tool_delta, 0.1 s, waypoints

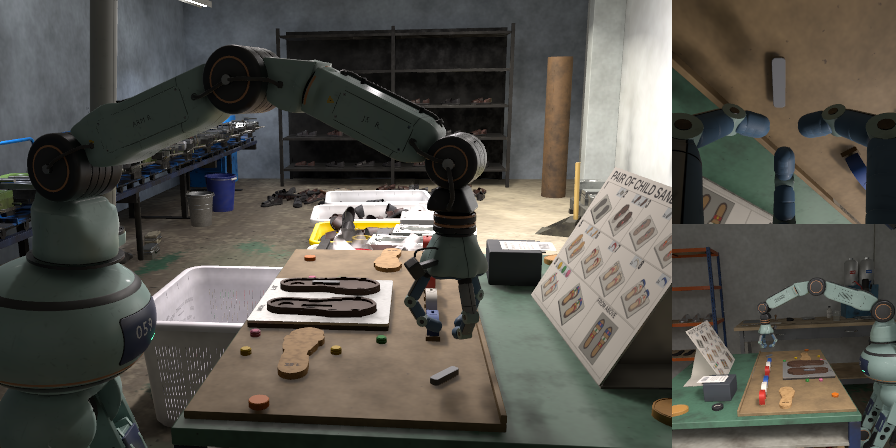R 164 363 937, 0 100 0, -26 0 97, 27, tips 0 -22 133, 19 11 133, -18 11 133. Base. Camera 1299, 0 21 98, 100 1 0

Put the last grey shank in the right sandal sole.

R498495526501499499499t500501500i500500500m499500500 B499500500
